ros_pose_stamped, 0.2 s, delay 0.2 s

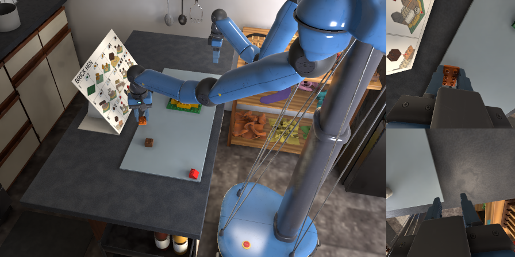R 383 -479 1000, 0 -1 -100, 0 -100 1, 41. L 634 8 972, 0 0 -100, -95 -30 0, 31. Base. Camera 251 957 1910, 12 -70 -71, -98 -18 2
right_pose: {position: {x: 0.3831, y: -0.4787, z: 1.0004}, orientation: {x: 1.000, y: 0.001, z: -0.001, w: 0.004}}
right_gripper: {position: 0.0414}
left_pose: {position: {x: 0.6344, y: 0.0077, z: 0.9719}, orientation: {x: 0.806, y: -0.592, z: 0.002, w: 0.002}}
left_gripper: {position: 0.0307}
base: {forward: 0.0000, left: 0.0000, turn_left: 0.000}

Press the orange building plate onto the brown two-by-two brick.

right_pose: {position: {x: 0.3831, y: -0.4805, z: 0.9994}, orientation: {x: 1.000, y: 0.001, z: -0.001, w: 0.003}}
left_pose: {position: {x: 0.6185, y: -0.0101, z: 0.9825}, orientation: {x: 0.836, y: -0.549, z: 0.001, w: 0.001}}
left_gripper: {position: 0.0001}
base: {forward: 0.0000, left: -0.0003, turn_left: -0.001}
